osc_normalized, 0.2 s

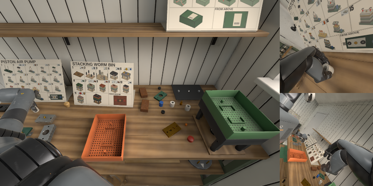R 360 -205 440, 11 57 -82, 14 80 58, 24, tips 16 26 124, 25 67 124, 6 67 125, -13 40 66. L 206 903 29, 0 -1 -100, -25 -97 1, 22, tips 17 -25 123, 25 -62 124, 6 -64 125, -13 -41 59. Base. Head 30 42. Camera 123 42 614, 64 37 -67, 50 -87 0

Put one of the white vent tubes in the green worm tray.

[0.000, 0.000, 0.000, 0.000, 0.000, 0.000, 0.50, 0.000, 0.000, 0.000, 0.000, 0.000, 0.000, 0.000, 0.000, 0.000, 0.000, 0.000, 0.000, 0.042, -0.034, 0.116, -0.018, -0.010, -0.049, 0.86, 0.000, 0.000, 0.000, 0.000, 0.000, 0.000, 0.000, 0.000, 0.000, 0.000, -0.003, -0.006, 0.000, 0.000, 0.000, 0.000, 0.000]
